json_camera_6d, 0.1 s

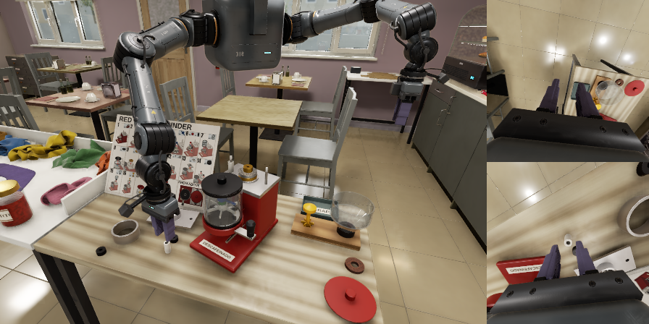R -225 203 740, -1 88 47, -85 -25 46, 32. L 509 -140 841, -1 88 47, -30 45 -84, 34. Base. Camera 1344, 1 -88 -47
{"right": {"position": [-0.225, 0.203, 0.740], "rotation": [-0.529, 0.396, -0.751, -0.849, -0.253, 0.464], "gripper": 0.032}, "left": {"position": [0.509, -0.140, 0.841], "rotation": [0.955, 0.146, -0.257, -0.295, 0.446, -0.845], "gripper": 0.034}, "base": [0.000, 0.000, 0.000]}

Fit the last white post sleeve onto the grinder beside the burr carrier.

{"right": {"position": [-0.226, 0.208, 0.742], "rotation": [-0.529, 0.396, -0.751, -0.849, -0.253, 0.464], "gripper": 0.032}, "left": {"position": [0.509, -0.140, 0.841], "rotation": [0.955, 0.144, -0.257, -0.295, 0.446, -0.845], "gripper": 0.034}, "base": [0.000, 0.000, 0.000]}
